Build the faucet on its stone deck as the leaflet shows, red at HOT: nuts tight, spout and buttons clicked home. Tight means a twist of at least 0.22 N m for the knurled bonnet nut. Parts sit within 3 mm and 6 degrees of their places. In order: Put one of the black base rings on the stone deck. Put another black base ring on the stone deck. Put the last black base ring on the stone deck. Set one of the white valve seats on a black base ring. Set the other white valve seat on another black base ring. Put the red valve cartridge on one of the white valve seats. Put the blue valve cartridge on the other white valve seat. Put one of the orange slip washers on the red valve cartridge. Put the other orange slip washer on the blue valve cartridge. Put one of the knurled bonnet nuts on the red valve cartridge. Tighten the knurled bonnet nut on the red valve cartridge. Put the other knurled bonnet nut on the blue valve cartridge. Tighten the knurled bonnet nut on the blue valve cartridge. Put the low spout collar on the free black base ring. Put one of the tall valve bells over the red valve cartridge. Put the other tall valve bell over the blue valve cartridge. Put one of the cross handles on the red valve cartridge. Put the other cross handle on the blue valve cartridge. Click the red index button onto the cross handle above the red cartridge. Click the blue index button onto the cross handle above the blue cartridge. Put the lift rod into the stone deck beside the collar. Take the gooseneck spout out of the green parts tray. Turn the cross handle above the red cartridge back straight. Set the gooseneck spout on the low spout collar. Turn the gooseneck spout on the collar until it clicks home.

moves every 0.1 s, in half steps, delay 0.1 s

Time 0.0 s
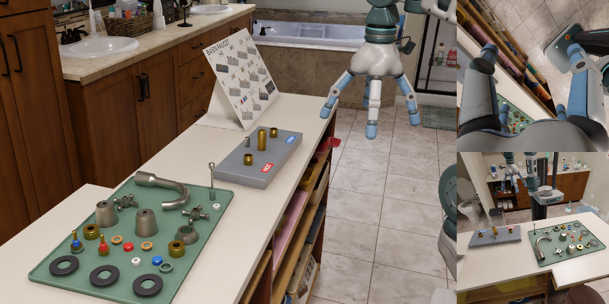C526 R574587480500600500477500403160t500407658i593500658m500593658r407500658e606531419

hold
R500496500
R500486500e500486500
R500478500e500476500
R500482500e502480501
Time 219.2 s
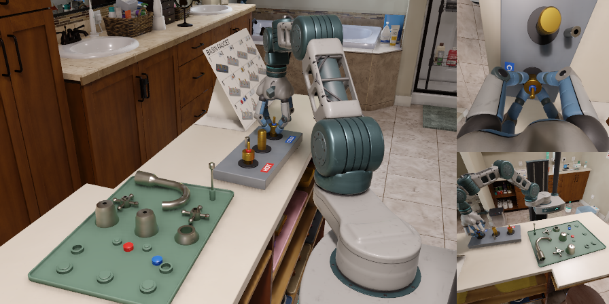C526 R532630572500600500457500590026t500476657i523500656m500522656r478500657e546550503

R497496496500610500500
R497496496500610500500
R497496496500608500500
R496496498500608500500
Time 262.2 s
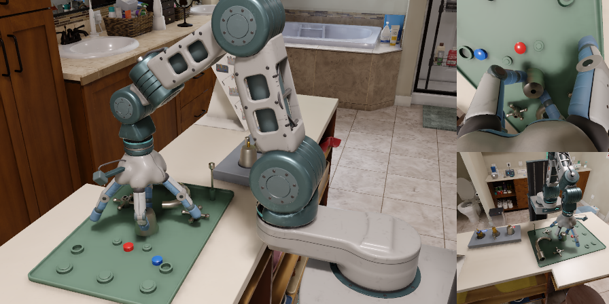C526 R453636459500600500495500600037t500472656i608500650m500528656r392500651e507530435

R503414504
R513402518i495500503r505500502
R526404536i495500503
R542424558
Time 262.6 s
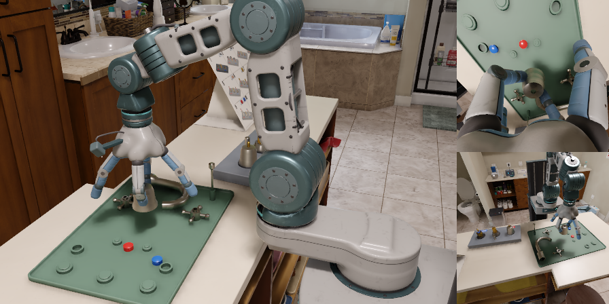C526 R454619460499600500495500600037t500472656i601500654m500528656r399500654e515528432

R555450576r502500501
R564476588
R566490594
R566498594
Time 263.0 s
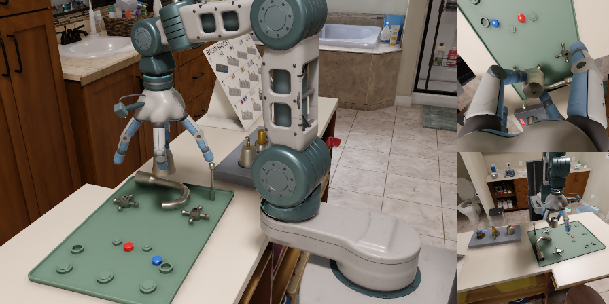C526 R464607475499600500495500600037t500472656i597500656m500528656r402500655e523527435

R567498592
R568498593
R567498592
R567500592
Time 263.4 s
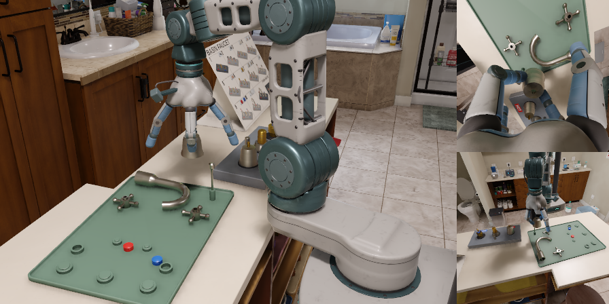C526 R479607496500600500495500600037t500472656i597500656m500528656r403500656e527527444

R567500592
R567498592
R567498592
R567498592
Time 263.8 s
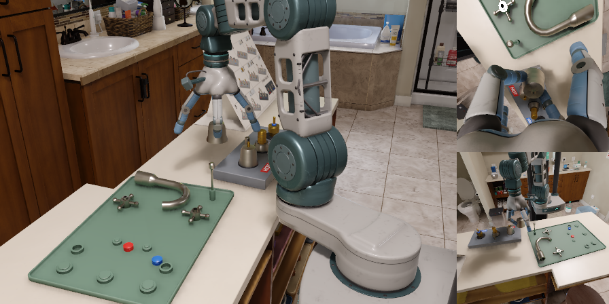C526 R493607516500600499495501600037t500472656i597500656m500528656r403500656e529528455

R567498592
R567498592
R567498592
R567498592
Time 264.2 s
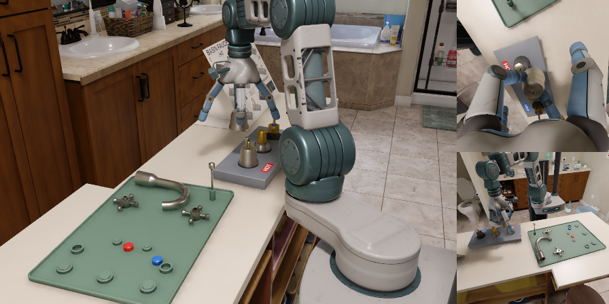C526 R507606536500600499495501600037t500472656i597500656m500528656r403500656e533531469

R565500591
R565500591
R563500590
R557502580
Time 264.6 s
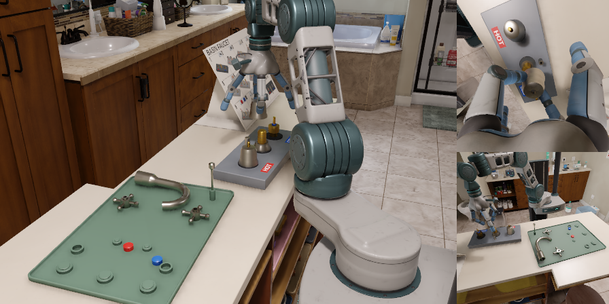C526 R521606555500600499495501600037t500472656i597500656m500528656r403500656e538537486

R549506566
R536512548
R522516532
R509514516
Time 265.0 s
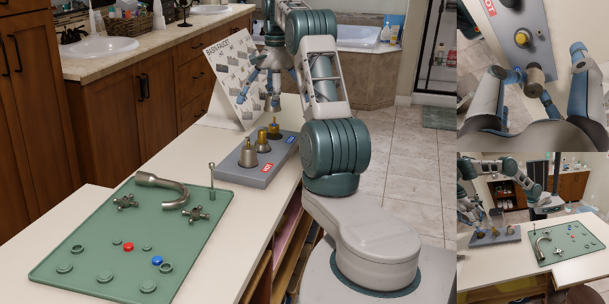C526 R531608570500600499495501600037t500472656i597500656m500528656r403500656e543547499

R502508505
hold
hold
hold
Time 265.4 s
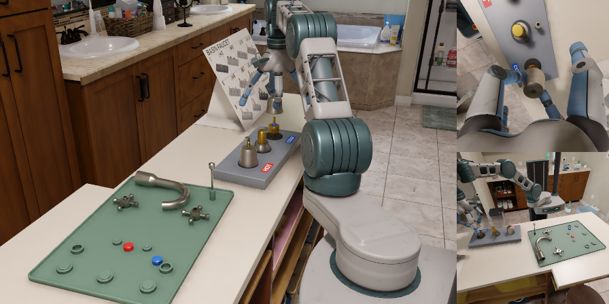C526 R533610572500600500495500600037t500472656i597500656m500528656r403500656e543549501

hold
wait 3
R503512499
R503524499
R502526501
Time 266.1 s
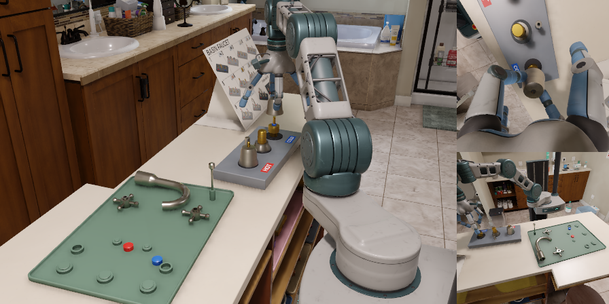C526 R533612572500600500495500600037t500472656i597500656m500528656r403500656e543548501

R500524500
R500530500
R500538500
R501542498
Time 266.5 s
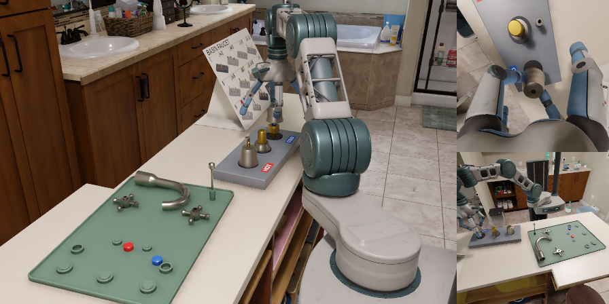C526 R533618572500600500495500600037t500472656i597500656m500528656r403500656e543549501

R501540498
R500532500
R500524500
R500520500
